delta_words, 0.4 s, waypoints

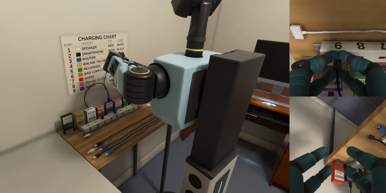R 188 442 1144, -41 91 5, -11 0 -99, 27, tips 19 -22 131, 19 22 131, -19 19 131, -19 -18 131. L -18 514 1056, -30 91 27, -66 1 -75, 0, tips 19 8 130, 19 -7 130, -19 -10 130, -19 8 130. Base. Camera 579, 2 42 91, 100 -5 0

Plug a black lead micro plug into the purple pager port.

R right 0 tipaway 0 open 1i500500500m500500500r500500499 L down 14 open 4t500502501i500497501m500500501r500502501 B500500500
